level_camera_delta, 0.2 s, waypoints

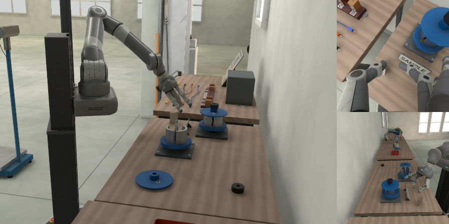R 74 547 1891, 50 84 20, 33 3 -94, 31, tips 0 -28 176, 30 124 157, 0 26 178, -30 124 157. Base. Camera 1508, 1 31 95, 100 -4 0

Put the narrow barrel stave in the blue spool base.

R483522518492484499501t500499500i500500501m500500500r500500500 B500500500
